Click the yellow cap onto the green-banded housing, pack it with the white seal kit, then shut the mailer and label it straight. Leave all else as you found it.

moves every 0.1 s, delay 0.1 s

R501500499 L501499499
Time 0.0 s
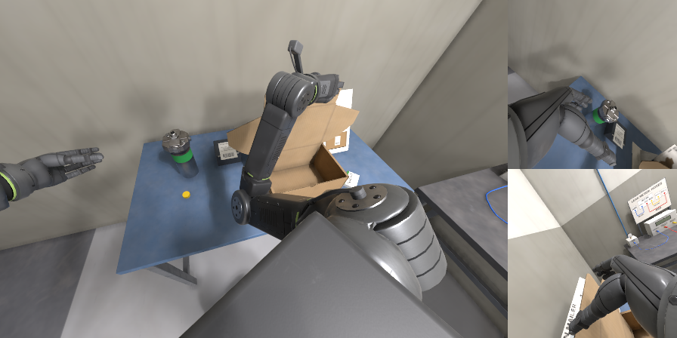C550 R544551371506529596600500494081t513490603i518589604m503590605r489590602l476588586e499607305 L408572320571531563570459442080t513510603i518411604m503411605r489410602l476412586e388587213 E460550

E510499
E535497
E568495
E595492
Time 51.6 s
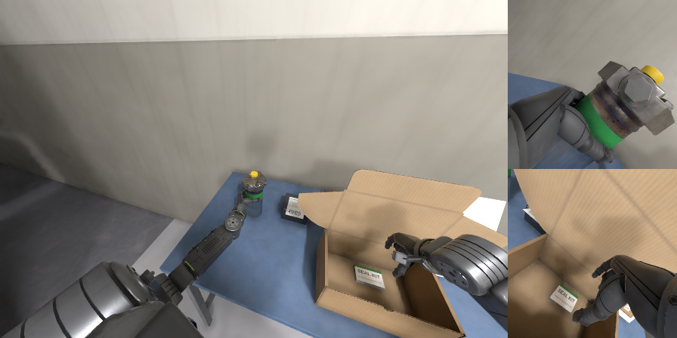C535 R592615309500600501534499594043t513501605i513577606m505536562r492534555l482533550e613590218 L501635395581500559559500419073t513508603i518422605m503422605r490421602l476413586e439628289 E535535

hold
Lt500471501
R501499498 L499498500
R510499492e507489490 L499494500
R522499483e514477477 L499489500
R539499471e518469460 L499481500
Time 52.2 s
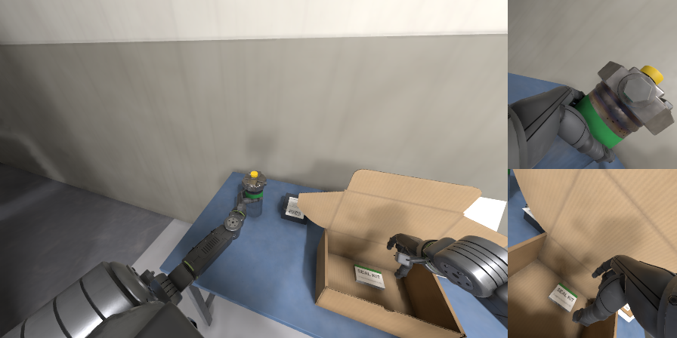C535 R594615307500600501533499594043t513501605i513577606m505536562r492534555l482533550e613589217 L501635395581500558558500419073t512508603i517422605m503422605r489421602l476413586e439627289 E535535

R551499461500500500500e515472449 L499473499501500500500
R559498454 L500468494504503502500t505467501i501522499m501513499r501506501
R559498453 L501469489506507505500
R551498460500500500500 L501470485508512508500
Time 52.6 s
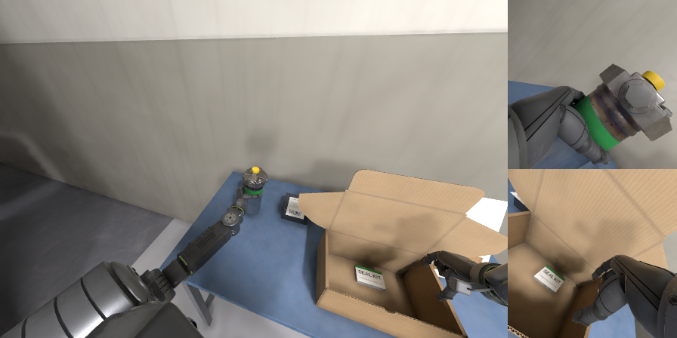C535 R611615294500600500533500594043t513501605i513577606m505536562r492534555l482533550e619579199 L500628394582500557557502418073t506507603i516421605m502421605r488419602l476413586e434625290 E535535

R539499469 L501474483510516511500
R523499482 L501477482512518512500
R510500491 L502480481513519513500t508468501r501506501
L501480480513519513500
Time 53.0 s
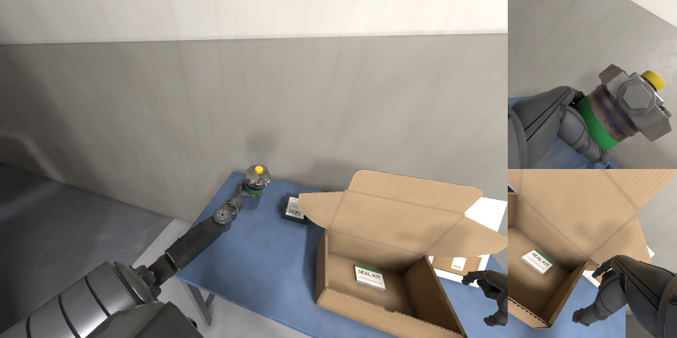C535 R624615285500600500533500594043t513501605i513577606m505536562r492534555l482533550e619574187 L501620389591505541539519410073t505506603i516421605m502420605r489418602l476413586e426621291 E535535

L501481479513519513500
L500481478513519513500
L501481478513519513500
L501481479514519513500t507468501r501505500
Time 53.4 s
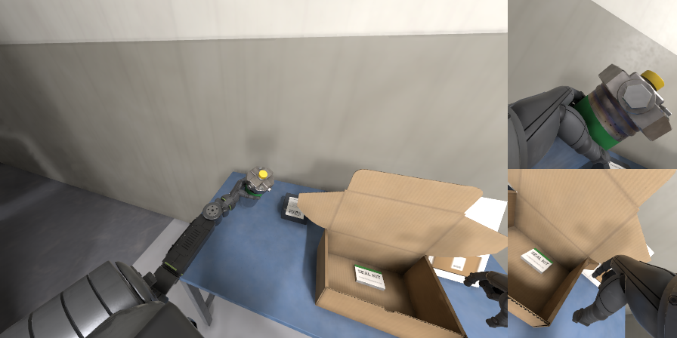C535 R624615285500600500533500594043t513501605i513577606m505536562r492534555l482533550e618574187 L502615381597516520513538408073t506506603i516421605m502420605r489419602l476413586e431627284 E535535

L502482478514518513500
L503484477514517514500
L505486475514516514500
L506488474514515515500
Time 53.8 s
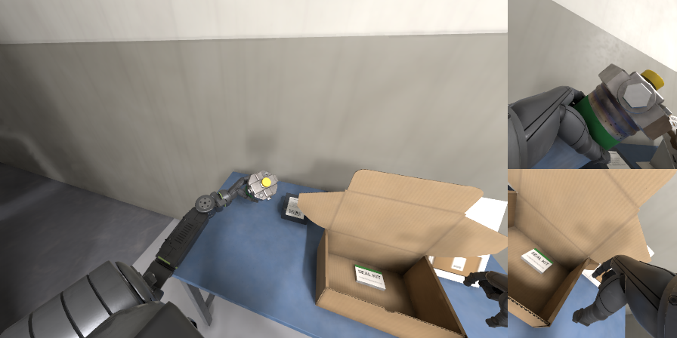C535 R624615285500600500533500594043t513501605i513577606m505536562r492534555l482533550e619574186 L504611373595530503486553416073t507507603i516421605m502421605r489419602l476413586e429625286 E535535

L506489473515514515500
L507492471516513515500
L508494469517511515500
L510498467517510516500
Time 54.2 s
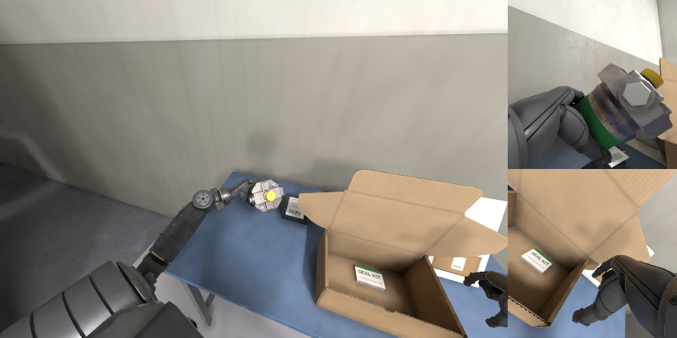C535 R624615285500600500533500594043t513501605i513577606m505536562r492534555l482533550e619574187 L506609364588547495463562431073t508507603i517421605m502421605r489419602l476413586e424621288 E535535

L512501465518508516500
L513505463519506516500
L514508461521504516500
L515510459521503516500r500505500
